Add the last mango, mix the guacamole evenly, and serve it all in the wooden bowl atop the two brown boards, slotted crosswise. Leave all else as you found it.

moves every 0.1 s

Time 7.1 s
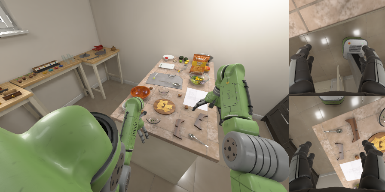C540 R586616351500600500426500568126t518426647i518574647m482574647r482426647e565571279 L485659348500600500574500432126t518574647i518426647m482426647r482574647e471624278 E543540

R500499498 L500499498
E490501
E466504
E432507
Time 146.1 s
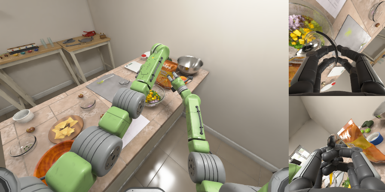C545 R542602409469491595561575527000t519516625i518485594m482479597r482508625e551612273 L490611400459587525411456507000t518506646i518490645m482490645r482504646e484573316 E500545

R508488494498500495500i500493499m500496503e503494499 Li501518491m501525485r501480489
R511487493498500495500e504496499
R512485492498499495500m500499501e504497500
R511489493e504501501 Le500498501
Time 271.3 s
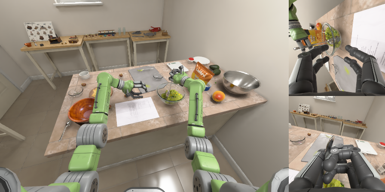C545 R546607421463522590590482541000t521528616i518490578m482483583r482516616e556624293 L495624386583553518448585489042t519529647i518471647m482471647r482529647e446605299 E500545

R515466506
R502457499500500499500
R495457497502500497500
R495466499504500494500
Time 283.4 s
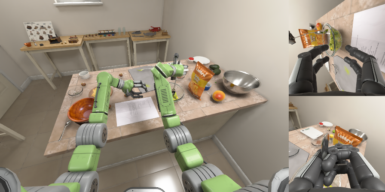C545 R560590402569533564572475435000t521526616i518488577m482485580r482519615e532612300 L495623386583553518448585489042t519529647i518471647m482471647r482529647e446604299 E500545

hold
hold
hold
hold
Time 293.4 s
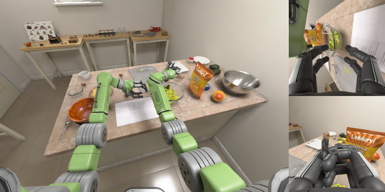C545 R557604423572513568569493428000t521526616i518488577m482485578r482519614e530613308 L495623386583553518448585489042t519529647i518471647m482471647r482529647e446604299 E500545

R504512484494500501500
R504510478491501500500
R503507472489502499500i500496503m500498506
R501499470491497499500i500496502
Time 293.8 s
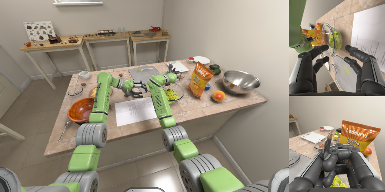C545 R558608414573521565569484429000t521527616i518490577m482485579r482518615e531618302 L495623386583553518448585489042t519529647i518471647m482471647r482529647e446604298 E500545

R500487472494490500500i500495501
R499471483497487500500i500494500m500498506
R497459498499488499500i500494499r500509487
R493457515501489501500i500493498
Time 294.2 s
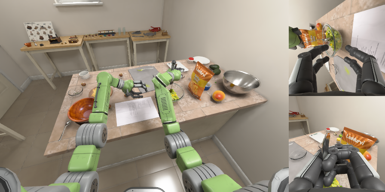C545 R557596411560522576580483442000t521526616i518489577m482485580r482518615e534622297 L495623386583553518448585489042t519529647i518471647m482471647r482529647e446604299 E500545

R488463529503488503500i500497503
R482474536507488505500i500497504
R476486536510490507500
R480509523510491507500
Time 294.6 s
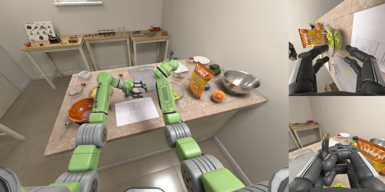C545 R548587425546518587589495454000t521527616i518489577m482485580r482519615e533614304 L495623386583553518448585489042t519529647i518471647m482471647r482529647e446604298 E500545

R489536506508493505500i500496503
R497544496504496502500
R500533496500498499500
R501521498498499498500i500497504
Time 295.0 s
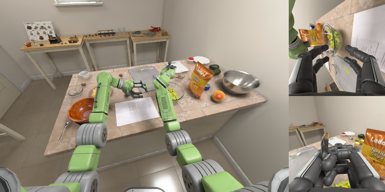C545 R546602426541515590591497459000t520526616i518488578m482485580r482519615e535622299 L495623386583553518448585489042t519529647i518471647m482471647r482529647e446604299 E500545

R501514498497500498500m500498505
R506511494496500497500i500496503m500498506
R512510488495500496500
R517508482494501495500
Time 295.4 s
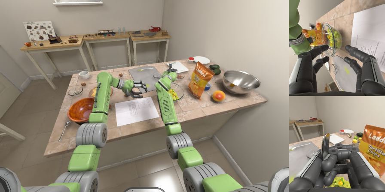C545 R550607422542519589591490459000t521526616i518489577m482485580r482519615e537624296 L495623386583553518448585489042t519529647i518471647m482471647r482529647e446604298 E500545

R520505477492502494500i500496502m500498505
R519497477493497494500
R517486479496488496500i500496503m500498505
R508472487498483498500i500496502
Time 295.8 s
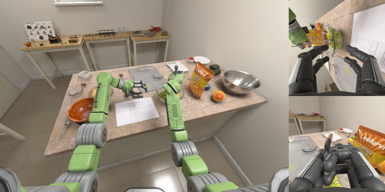C545 R557605414535522591593482469000t521527616i518490577m482485581r482518615e541628290 L495623386583553518448585489042t519529647i518471647m482471647r482529647e446604298 E500545

R496459498499484499500i500495501m500498505
R482457508499485501500i500495500
R470463515499485505500i500494499
R462475515501485509500i500494499
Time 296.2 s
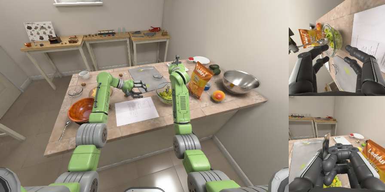C545 R547589419513523596599487490000t521526616i518489577m482485581r482518615e543622296 L495623386583553518448585489042t519529647i518471647m482471647r482529647e446604299 E500545

R457486511503486512500
R467510505503489511500
R485536499503491508500
R498544498
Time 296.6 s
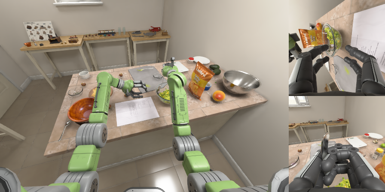C545 R536597420496521598600501504000t520526616i518488577m482485581r482519615e543623294 L495623386583553518448585489042t519529647i518471647m482471647r482529647e446604299 E500545

R502534499501498499500
R501521500500500497500i500497505
R501515500499500497500i500498505m500497504
R507510498500500496500i500498506
